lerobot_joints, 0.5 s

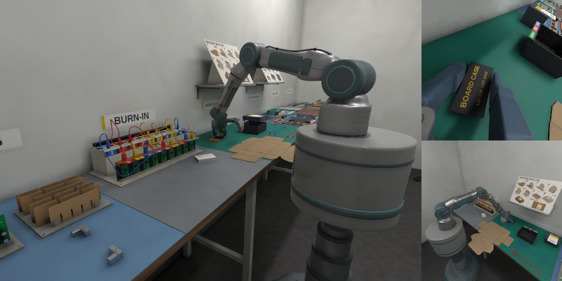R joints 17 70 76 -95 39 -49, 710 -376 826, 27 -74 -61, -92 -39 6, 51. Torso joints 244. Base. Camera -16 880 1177, 53 -80 -27, -83 -55 0
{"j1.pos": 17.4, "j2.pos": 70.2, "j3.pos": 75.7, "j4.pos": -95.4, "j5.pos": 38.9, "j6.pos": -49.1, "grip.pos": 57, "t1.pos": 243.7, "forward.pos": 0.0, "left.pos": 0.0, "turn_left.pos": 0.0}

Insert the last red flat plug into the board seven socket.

{"j1.pos": 15.4, "j2.pos": 76.8, "j3.pos": 59.4, "j4.pos": -71.2, "j5.pos": 53.5, "j6.pos": -59.7, "grip.pos": 53, "t1.pos": 243.7, "forward.pos": 0.1, "left.pos": 0.1, "turn_left.pos": 0.0}
